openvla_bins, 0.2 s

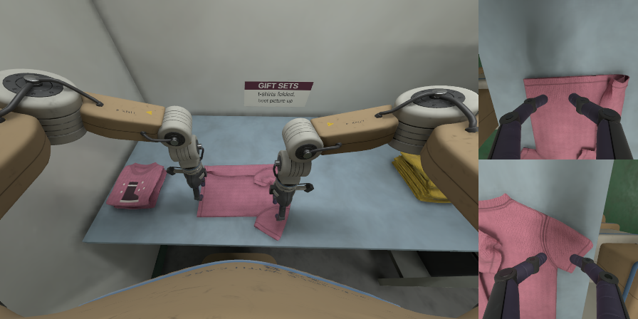R 131 171 561, 0 69 73, 0 73 -69, 37, tips 0 -27 146, 0 26 146. L -142 114 604, 0 61 79, 0 -79 61, 33, tips 0 25 146, 0 -25 146. Base. Head 0 52. Camera 621, 0 -61 -79

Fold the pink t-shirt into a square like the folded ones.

128 129 127 128 128 128 74 128 128 128 128 128 128 128 129 127 128 128 128 67 128 128 128 128 128 128 99 129 128 128 128
